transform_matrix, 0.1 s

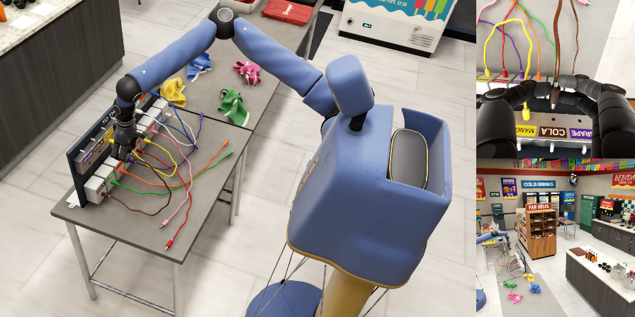R 870 -16 265, 8 -1 -100, 3 100 -1, 8, tips 0 -17 157, 15 12 159, -15 15 159. Base. Camera 150 1082 1547, 16 -69 -71, -95 -30 8
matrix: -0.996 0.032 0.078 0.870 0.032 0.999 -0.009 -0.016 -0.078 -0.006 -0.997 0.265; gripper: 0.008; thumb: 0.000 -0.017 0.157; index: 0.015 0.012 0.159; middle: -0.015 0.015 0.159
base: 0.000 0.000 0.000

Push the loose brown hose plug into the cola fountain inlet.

matrix: -0.995 0.003 0.096 0.915 0.003 1.000 -0.006 -0.015 -0.096 -0.006 -0.995 0.238; gripper: 0.000; thumb: 0.000 0.005 0.141; index: 0.015 -0.007 0.147; middle: -0.015 -0.005 0.148
